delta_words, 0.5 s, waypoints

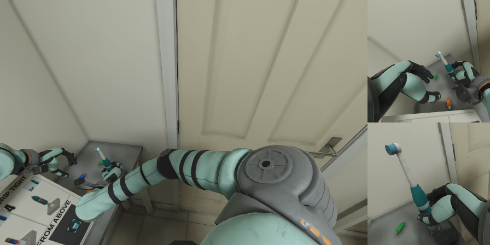R -319 573 378, -59 44 67, 75 0 66, 26, tips 13 19 105, 20 57 106, 4 58 105. L -383 444 289, 17 99 1, 11 0 -99, 33, tips 13 -17 104, 21 -62 106, 5 -62 106. Base. Camera 677, 0 64 77, 100 -1 0

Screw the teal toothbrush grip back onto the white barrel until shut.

R right 2 away 5 tipnear 1 ccw 42 tipright 1 open 8t500497500i499506500m500505500 L right 1 away 1 tipaway 0 open 1t500500500 B500500500
